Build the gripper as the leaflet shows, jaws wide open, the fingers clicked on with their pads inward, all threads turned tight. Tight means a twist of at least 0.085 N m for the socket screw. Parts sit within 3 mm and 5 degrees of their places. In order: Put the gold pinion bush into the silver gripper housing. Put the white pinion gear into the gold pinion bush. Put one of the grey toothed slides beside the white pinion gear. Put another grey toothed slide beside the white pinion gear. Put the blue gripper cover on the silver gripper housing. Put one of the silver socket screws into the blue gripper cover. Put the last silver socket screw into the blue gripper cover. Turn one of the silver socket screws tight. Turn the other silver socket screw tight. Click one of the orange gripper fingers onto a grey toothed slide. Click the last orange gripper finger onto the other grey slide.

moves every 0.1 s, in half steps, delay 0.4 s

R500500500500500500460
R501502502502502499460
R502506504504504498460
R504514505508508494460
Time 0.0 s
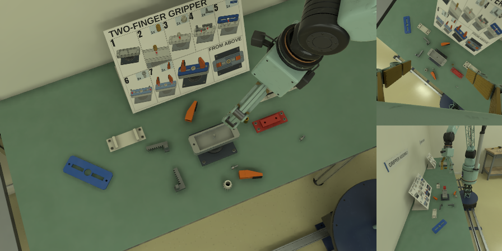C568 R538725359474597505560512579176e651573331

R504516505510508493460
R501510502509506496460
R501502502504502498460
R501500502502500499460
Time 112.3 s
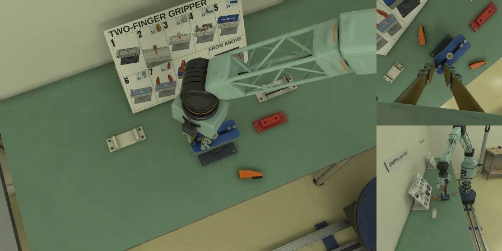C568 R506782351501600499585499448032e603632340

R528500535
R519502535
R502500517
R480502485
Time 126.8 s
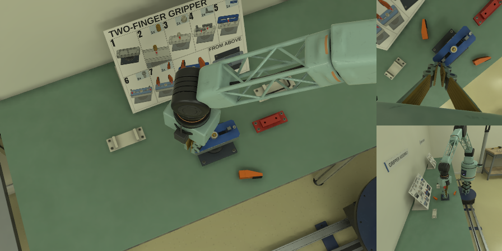C568 R503782348500600500586500448009e601634338

R498502501500528500500
R498502501500534500500
R499502503500536500500
R499502503500536500500
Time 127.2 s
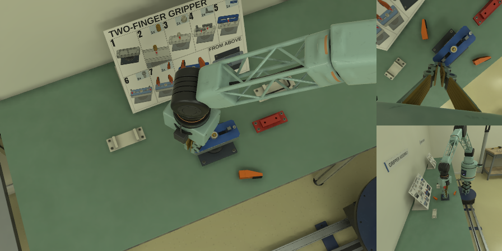C568 R502782349500600500583500445008e601634338

R499502503500536500500
R499502503500534500500
R499502503500534500500
R499502503500534500500
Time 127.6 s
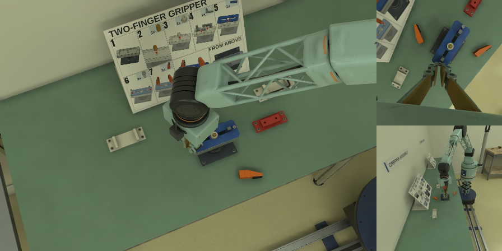C568 R502782349500600500569500428008e601635338

R501502502500532500500
hold
R502502499500506500500
hold
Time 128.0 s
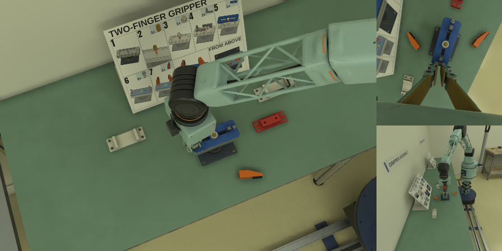C568 R501782350501600500546500411008e601635339

hold
R500502500500514500500
R501502502500530500500
R501502502498536501500
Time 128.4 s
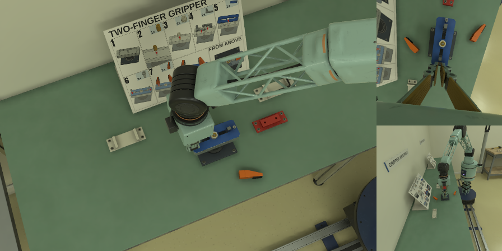C568 R501782350500600500539500408008e601635339

R501502502498534501500
R501502502500534500500
R501502502502536499500
R501502502500538500500
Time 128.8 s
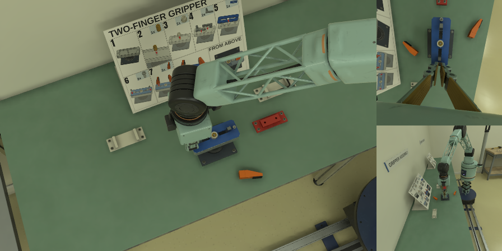C568 R501782350500600500525500403008e601635339

R501502502498534501500
R500502500497522499500
hold
R501502497
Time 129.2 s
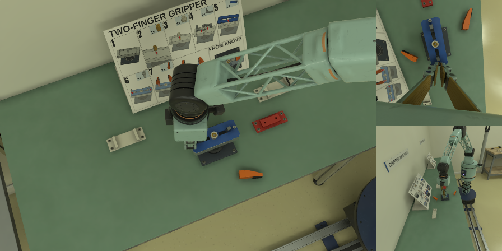C568 R501782351500600501500501400008e601635339

R501502497501502502500
hold
hold
R500500500500500500500
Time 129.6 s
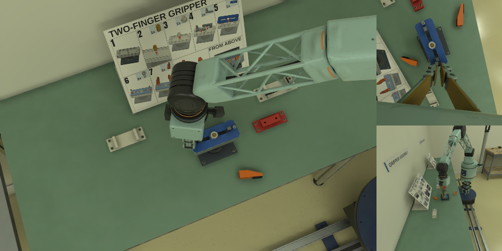C568 R501782352501600500488500401008e601636340

hold
hold
hold
hold
